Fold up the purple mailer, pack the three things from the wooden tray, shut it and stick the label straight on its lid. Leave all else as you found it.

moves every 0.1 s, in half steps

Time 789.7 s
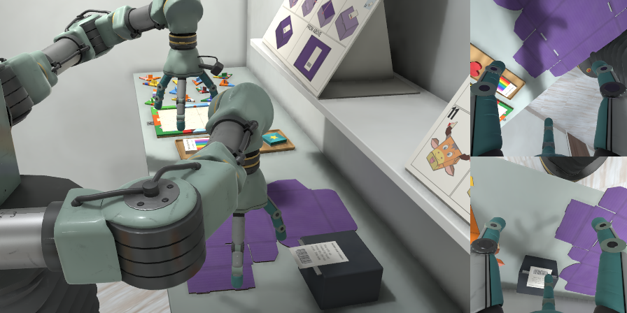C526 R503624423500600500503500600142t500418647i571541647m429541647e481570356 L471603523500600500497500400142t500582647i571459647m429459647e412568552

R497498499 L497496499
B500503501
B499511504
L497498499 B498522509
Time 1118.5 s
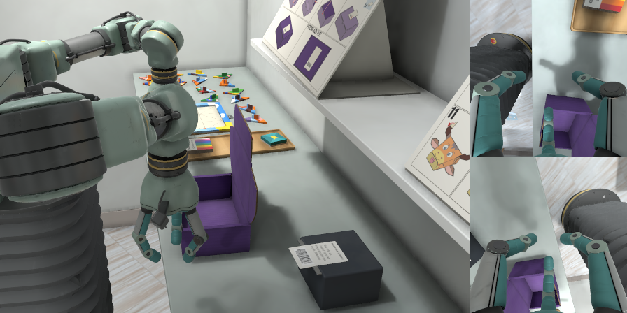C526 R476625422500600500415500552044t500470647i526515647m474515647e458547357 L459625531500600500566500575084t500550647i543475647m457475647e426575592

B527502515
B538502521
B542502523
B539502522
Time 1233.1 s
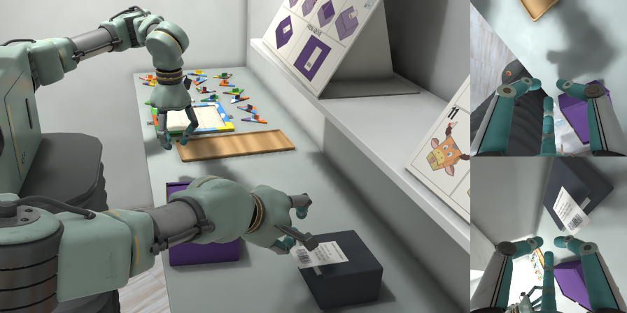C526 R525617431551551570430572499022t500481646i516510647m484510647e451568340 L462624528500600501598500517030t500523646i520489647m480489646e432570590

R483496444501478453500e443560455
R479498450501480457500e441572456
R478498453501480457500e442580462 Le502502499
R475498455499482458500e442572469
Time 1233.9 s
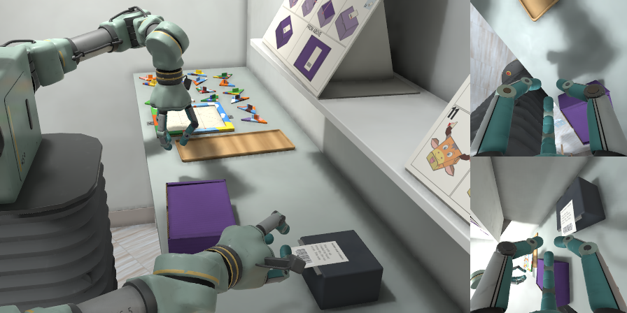C526 R517617417553527580468594489022t500481646i516510647m484510647e432587328 L462624528500600501598500517030t500523646i520489647m480489646e432571590

R460500466500486460500
R457502468501488459500
R461500473501490463500
hold
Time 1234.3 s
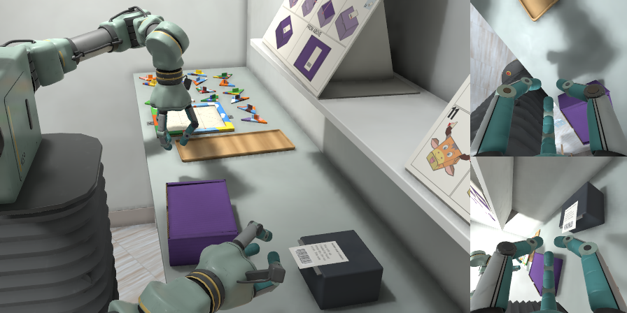C526 R511617412552516584488599488022t500481646i516510647m484510647e424590325 L462624528500600501598500517030t500523646i520489647m480489646e432571590

hold
hold
hold
hold
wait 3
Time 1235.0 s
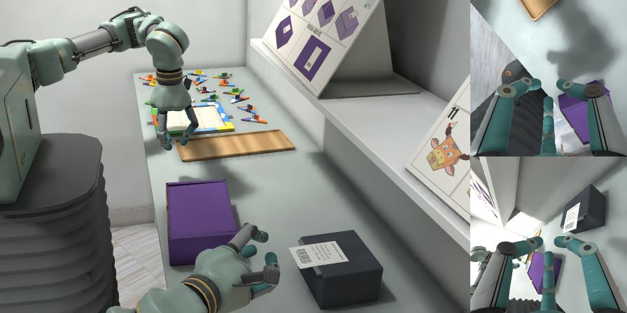C526 R511617411552514584492599488022t500481646i516510647m484510647e423590325 L462624528500600501598500517030t500523646i520489647m480489646e432571590

R495498503 L497498504
hold
R493498504
R495496503 L497498504
hold
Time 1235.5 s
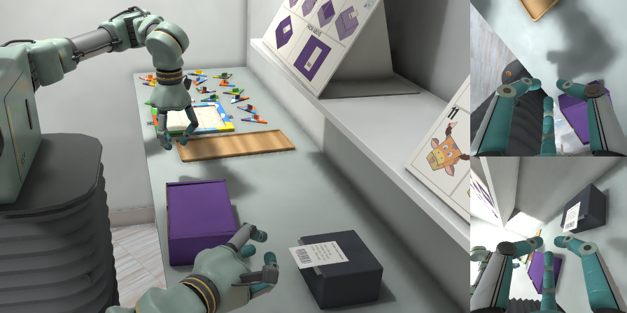C526 R510617412552514584492599488022t500481646i516510647m484510647e423590325 L462624528500600501598500517030t500523646i520489647m480489646e432571591

hold
hold
hold
B497496501
B490486504
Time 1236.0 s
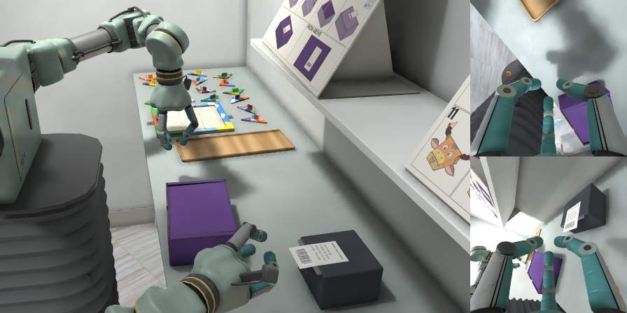C526 R510617412552514584492599488022t500481646i516510647m484510647e422590324 L462625528500600501598500518030t500523646i520489647m480489646e431571590

B480473508
B471461511
B467455513
B467454513
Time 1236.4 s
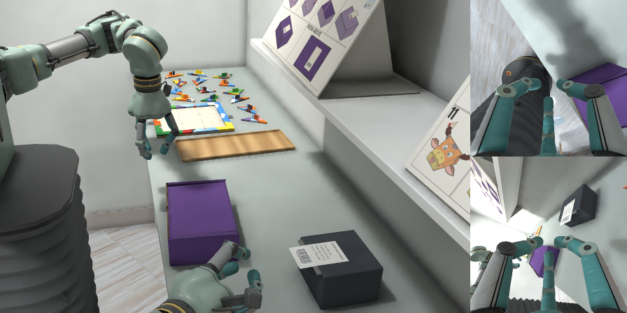C526 R502616397549514586493599488022t500481646i516510647m484510647e418589310 L451624512500600501598499521030t500523646i520489647m480489646e420571576

B471460512
L504504507 B478470509
B488484505
hold
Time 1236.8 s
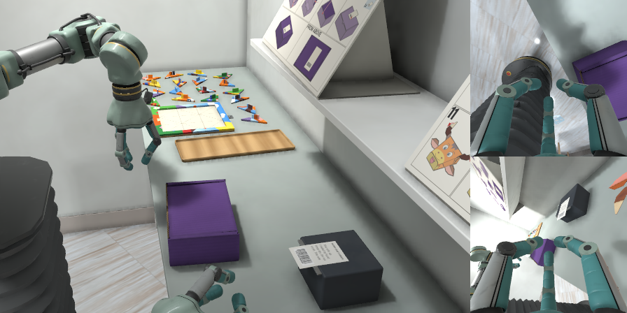C526 R498617388548514587493599488022t500481646i516510647m484510647e416590297 L444624502500600502597500523030t500523646i520489647m480488646e410571563

hold
hold
hold
hold
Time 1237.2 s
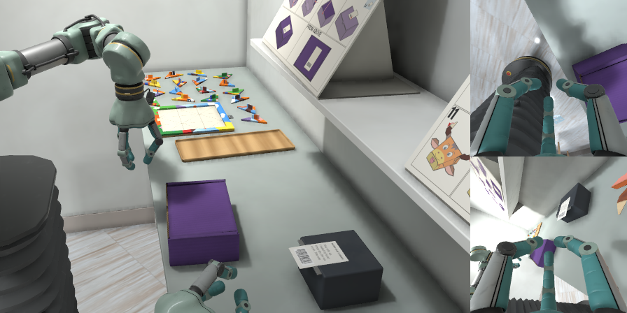C526 R499617389547514587493599488022t500481646i516510647m484510647e416590297 L445625503500600501597500523030t500523646i520489647m480488646e410571564

hold
hold
hold
hold
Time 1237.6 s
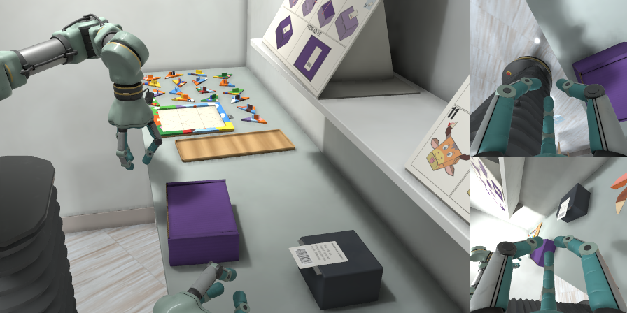C526 R499617389548514587493599488022t500481646i516510647m484510647e416590297 L444624503500600501597500523030t500523646i520489647m480488646e410571563

hold
hold
R501498515
R507500532
R517504561
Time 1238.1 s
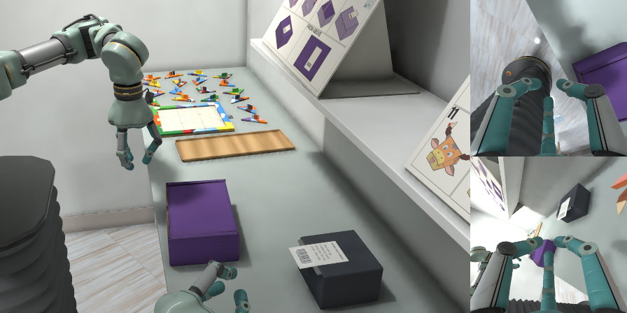C526 R499617390547514587493599488022t500481646i516510647m484510647e417591298 L444624503500600501597500523030t500523646i520489647m480488646e410571563

R528508585
R534508606
R540508619
R543510624
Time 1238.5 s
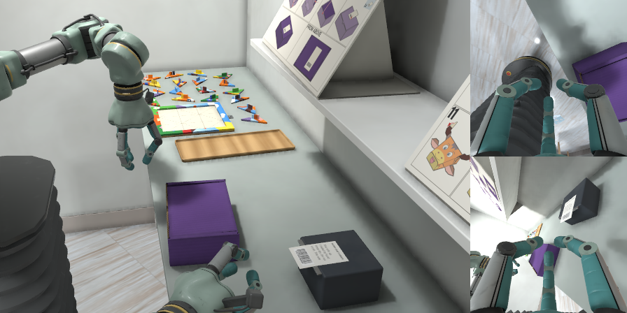C526 R504619405547514587493599488022t500481646i516510647m484510647e428598304 L444624503500600501597500523030t500523646i520489647m480488646e410571563

R544512621
R546522607
R545530589
R543536561
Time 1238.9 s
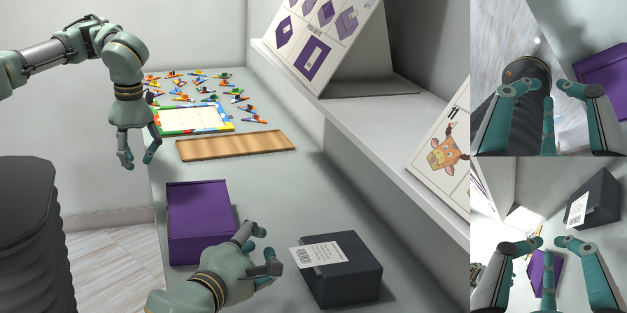C526 R512622422547514587493599488022t500481646i516510647m484510647e442602315 L444624503500600501597500523030t500523646i520489647m480488646e410571563

R535534538499502498500
R523524518
hold
hold
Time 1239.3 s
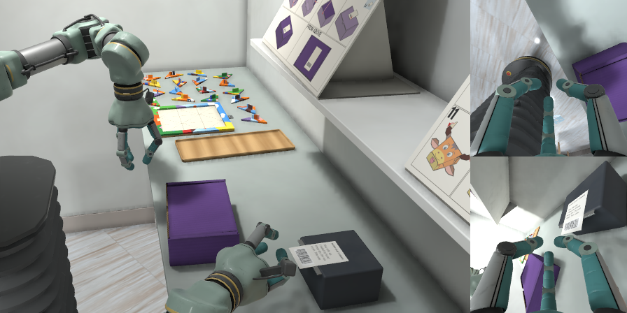C526 R516627427548514587493599488022t500481646i516510647m484510647e446606320 L444624503500600501597500523030t500523646i520489647m480488646e410571563

R498498501500500500500
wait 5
R500496500
hold
hold
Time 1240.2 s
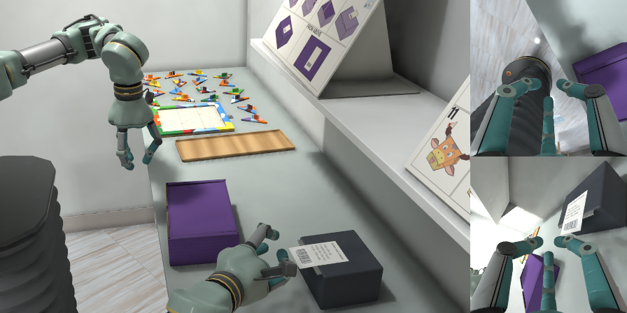C526 R517627427548514587493599488022t500481646i516510647m484510647e446606320 L444624503500600501597500523030t500523646i520489647m480488646e410571563

hold
R500508500
R504518503500498500500
R508534503
R512542505500496500500
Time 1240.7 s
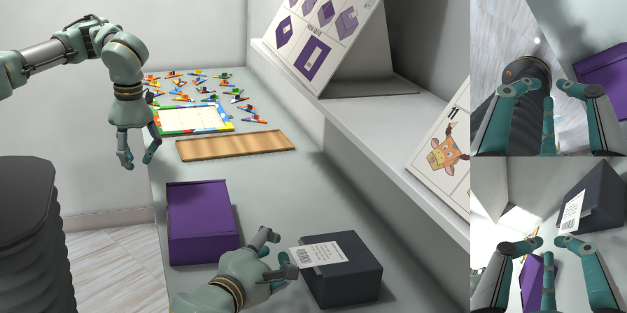C526 R517629427547514587493599488022t500481646i516510647m484510647e446608321 L444624503500600501597500523030t500523646i520489647m480488646e410571563

R513544504
R512538505
R519526506500498500500
R529514508
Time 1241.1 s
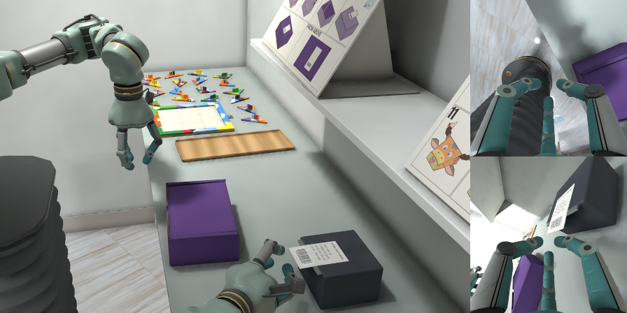C526 R520636428546514588493599488022t500481646i516510647m484510647e446614324 L444624503500600501597500523030t500523646i520489647m480488646e410571563

R536504509
R539500510
R534498510
R529498508
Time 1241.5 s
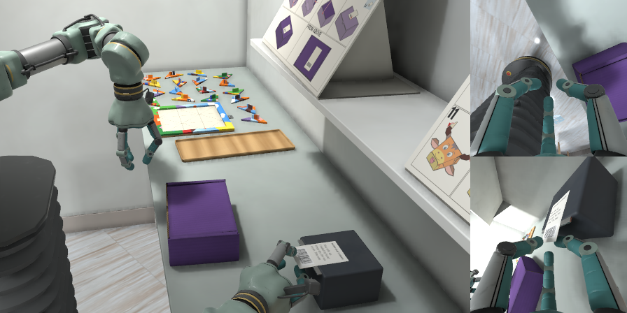C526 R525637429546514588493599488022t500481646i516510647m484510647e449615328 L444624503500600501597500523030t500523646i520489647m480488646e410571563

R522496507
R513496504
hold
hold
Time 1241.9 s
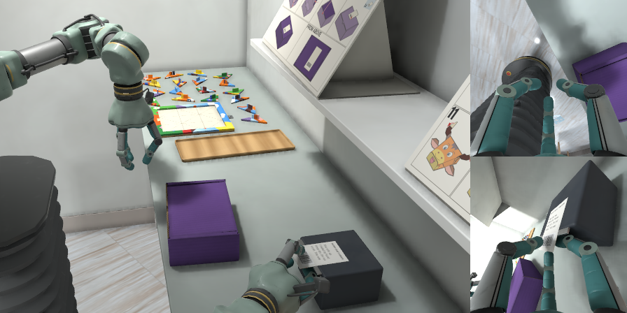C526 R529637430546514588493599488022t500481646i516510647m484510647e451615331 L444624503500600501597500523030t500523646i520489647m480488646e410571563

hold
hold
Rt500504500i496497500m505497500
hold
Rt500504500i495497500m505497500
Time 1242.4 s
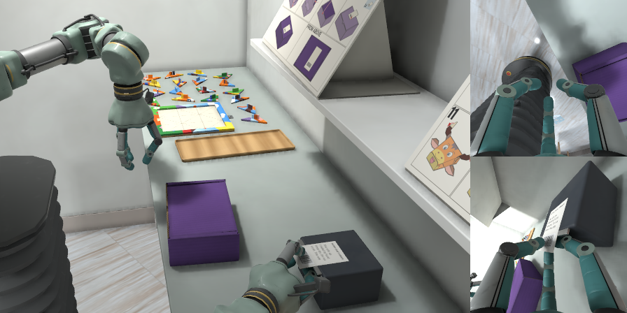C526 R529637430546514588493599488014t500485646i513507647m487508647e451615331 L444624503500600501597500523030t500523646i520489647m480488646e410571563

Rt500504501i495497500m505497500
Rt500504501i495498500m505497500
Rt500505500i495497500m505497500
Rt500506499i495497499m505496499
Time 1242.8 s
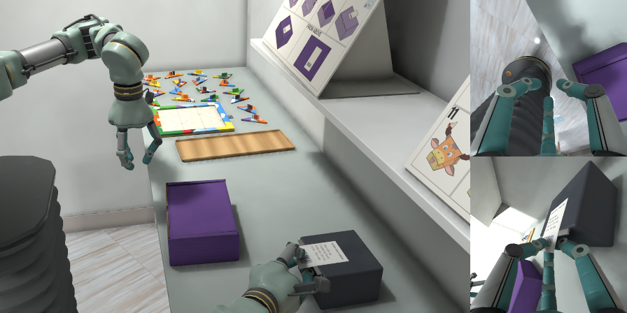C526 R529637430546514588493599488003t500489647i508505647m493505647e451615331 L444624503500600501597500523030t500523646i520489647m480488646e410571563

Rt500501499i495497499m504497499
Rt500504498i496498498m505497497
Rt500508495i491495494m510494493
R500496500t500513494i487493491m515492490
Rt500512494
hold
R499496498
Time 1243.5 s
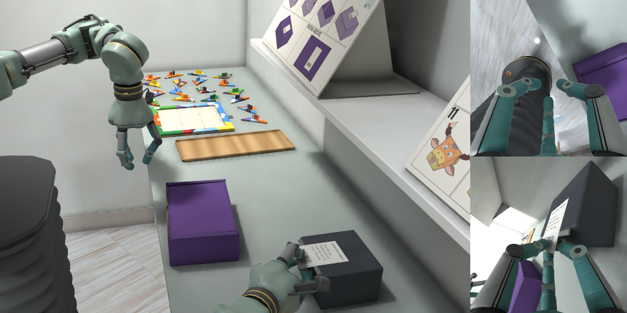C526 R529636430546514588493599488000t500491646i506503646m494503646e451615331 L444624503500600501597500523030t500523646i520489647m480488646e410571563

hold
hold
hold
hold
R496494497
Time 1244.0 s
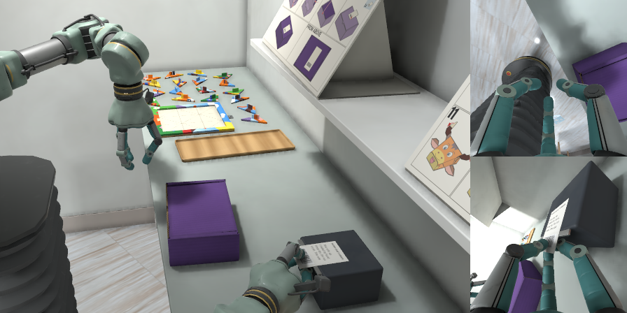C526 R529636430546514588493599488000t500491646i506503646m494503646e451615331 L444624503500600501597500523030t500523646i520489647m480488646e410571563

R492492497
R487486496
R477480494
R466470490
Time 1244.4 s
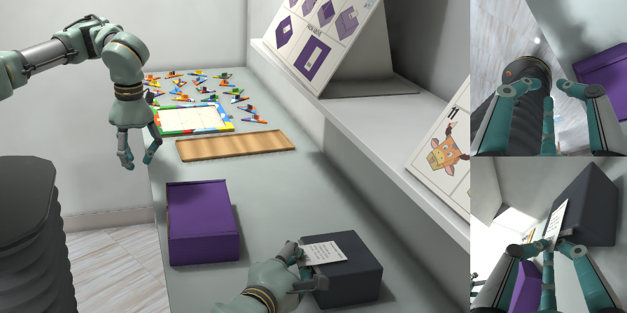C526 R528635430546514588493599488000t500491646i506503646m494503646e451614329 L445625503500600501597500523030t500523646i520489647m480488646e410571563

R456460489
R452454489
R449454488
R455460491
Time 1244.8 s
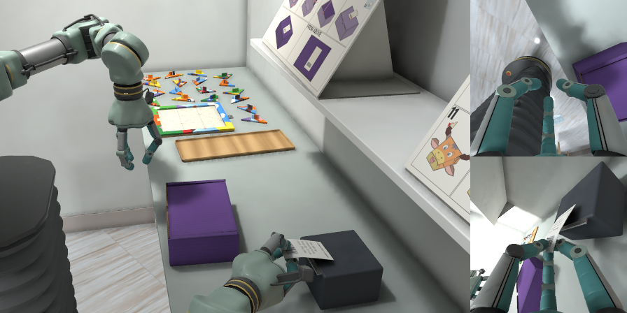C526 R521629428546514588493599487000t500491646i506503646m494503646e448609324 L444624503500600501597500523030t500523646i520489647m480488646e410571563

R465468493
R478478496
hold
R493494499
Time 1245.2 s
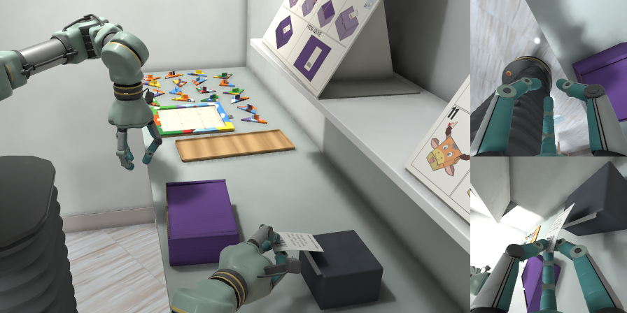C526 R517626427546514588493599488000t500491646i506503646m494503646e447605321 L444624503500600501597500523030t500523646i520489647m480488646e410571563

hold
hold
hold
R488494506501500502500 L507496496
R474492515502502504500 L519496493501502497500
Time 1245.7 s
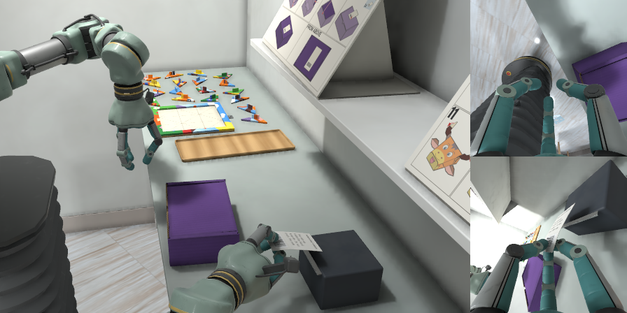C526 R516625427546514588493599488000t500491646i506503646m494503646e446605320 L445624503500600501597500523030t500523646i520489647m480488646e410571563

R454488528502504508500 L536494486
R433482541502506513500 L553492480500504496500
R412478556503508519500e517468507 L571490473501504493500
R396474564504510521500e523470515 L585488468500504491500
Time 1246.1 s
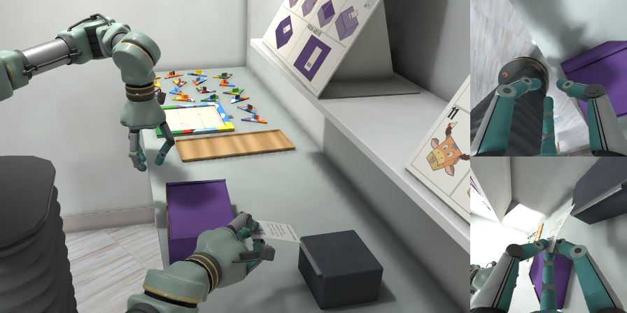C526 R506623434548516587486598490000t500491646i506503646m494503646e448601320 L453624499502600501598498521030t500523646i520489647m480488646e415570560

R383474571503510523500e529482526 L594488463500504491500
R381474574503510523500 L598488463500504491500
R385478579503510523500 L600488463502506490500
R395484585504510521500 L600486463502506490500
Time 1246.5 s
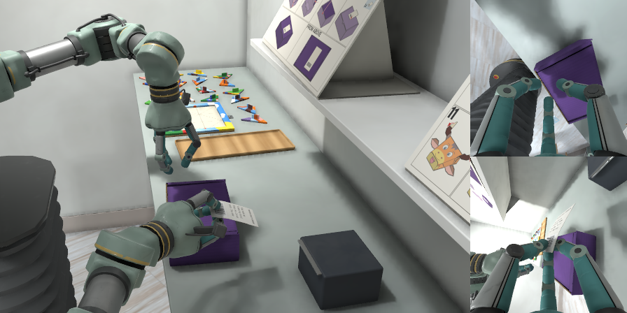C526 R489620445550520584473596493000t500491646i506503646m494503646e452599325 L469622494507600502598493518030t500523646i520489647m480488646e424568552

R411496595502508517500 L600486463502506490500
R428504602502506513500 L598486463502506490500
R449514602 L590488465500504491500
R465520599 L578490472500504491500
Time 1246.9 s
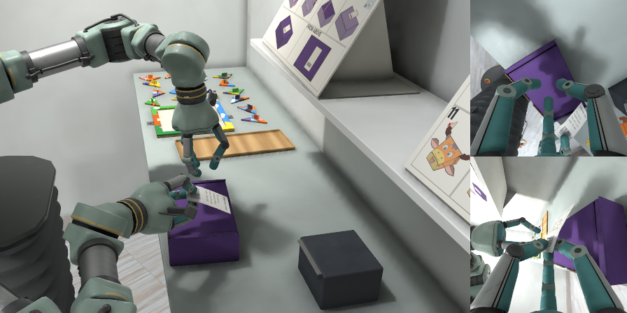C526 R478621460551523583466594495000t500491646i506503646m494503646e461606341 L484620488511599502598489516030t500523646i520489647m480488646e432566542

R478518581 L560492476
R486514561 L543492483
R491506536 L526494489500502496500
R494504519
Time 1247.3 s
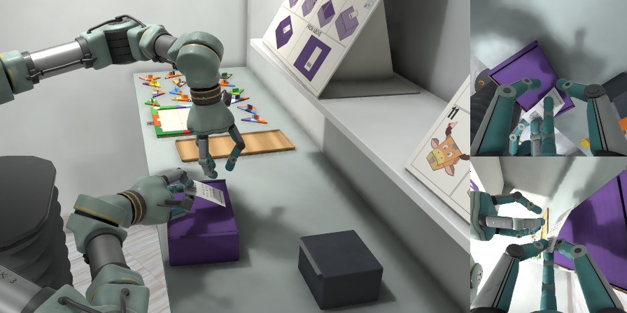C526 R476623470551523583466594495000t500491646i506503646m494503646e465611353 L492620486513599502598487515030t500523646i520489647m480488646e436566536

hold
hold
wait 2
R500500500 L498502487
R500504500 L500506473
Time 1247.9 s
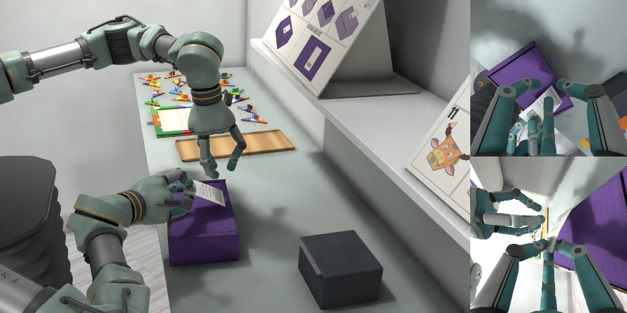C526 R476624470551523583466594495000t500491646i506503646m494503646e465612354 L492620485514599502598486514030t500523646i520489647m480488646e436566536

R500514500500498500500 L501512450
R499520498 L504518437500498500500
R501526497 L504530437
R499526498500498500500 L500542448
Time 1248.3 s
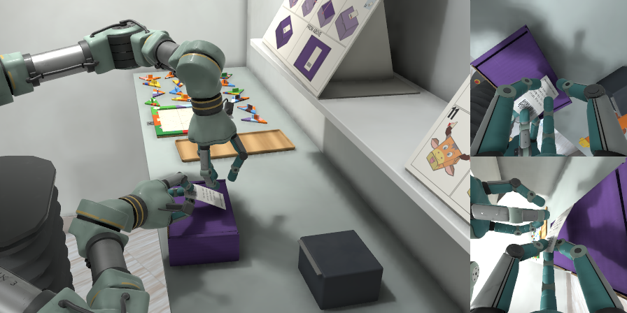C526 R476626470551523583466594495000t500491646i506503646m494503646e464614354 L493623477514599502598486515030t500523646i520489647m480488646e439568530

R500524500 L497548468
R498518501500498500500 L496548484
L495540496
L496534500
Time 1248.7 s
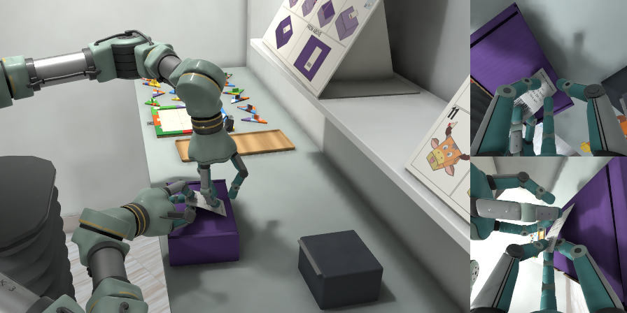C526 R477630470550523584466594494000t500491646i506503646m494503646e463616353 L493630473514599502598486515030t500523646i520489647m480488646e441572528

L496528500
L498522501
L498516501
L498510501
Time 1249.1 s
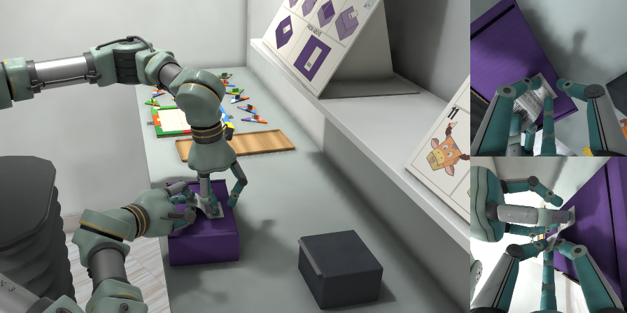C526 R477630470550523584466594494000t500491646i506503646m494503646e463616353 L493634473514599502598486515030t500523646i520489647m480488646e441575528

hold
hold
Li501499500
Lm499500501
